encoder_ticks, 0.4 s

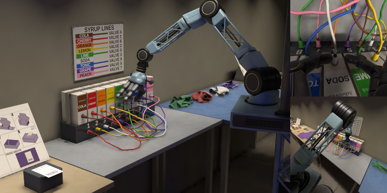R joints 41 46 36 93 -21 39 -74, 810 -161 171, 21 15 -97, 26 94 21, 25, tips 0 -25 157, 30 122 159, 0 23 160, -30 122 160. Torso joints 582. Base. Camera -78 2043 781, 34 -91 -24, -94 -35 0
2516,2571,2462,3108,1805,2493,1207,25,0,-25,157,30,122,159,0,23,160,-30,122,160,582,0,0,2048

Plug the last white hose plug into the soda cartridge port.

2553,2446,2491,3239,1838,2488,1230,48,0,-37,159,30,126,156,0,34,160,-30,125,157,582,0,0,2048
